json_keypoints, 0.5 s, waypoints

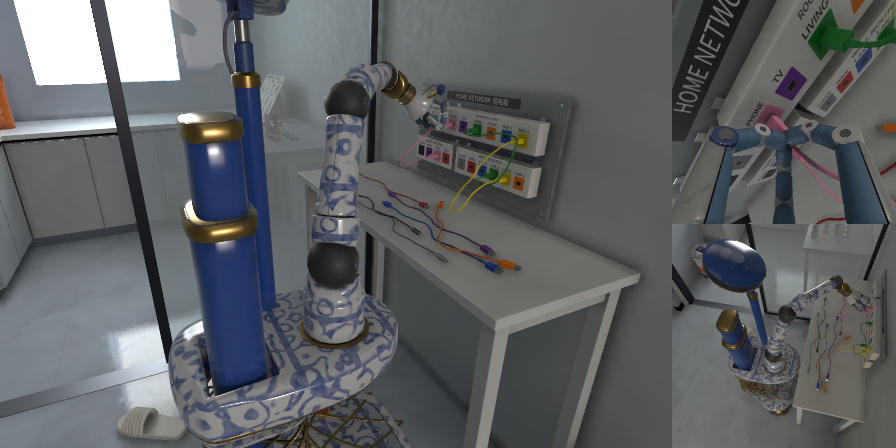R 565 314 225, 80 -9 -59, -59 -8 -80, 1, tips 0 -5 130, 10 4 132, -9 5 132. Base. Camera -255 -726 443, 37 84 -39, 91 -41 -1
{"arm": {"points": [468.8, 324.4, 295.8, 571.5, 314.7, 233.7, 558.9, 313.1, 216.8], "thumb": [0.0, -5.3, 130.0], "index": [9.6, 4.5, 132.5], "middle": [-8.5, 5.0, 132.4]}, "base": [0.0, 0.0, 0.000]}

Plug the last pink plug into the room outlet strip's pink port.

{"arm": {"points": [482.6, 322.3, 293.9, 585.1, 312.6, 231.5, 573.3, 311.1, 215.4], "thumb": [0.0, -1.7, 127.3], "index": [-1.5, -1.4, 124.2], "middle": [2.3, -1.1, 124.2]}, "base": [0.1, 0.0, 0.000]}
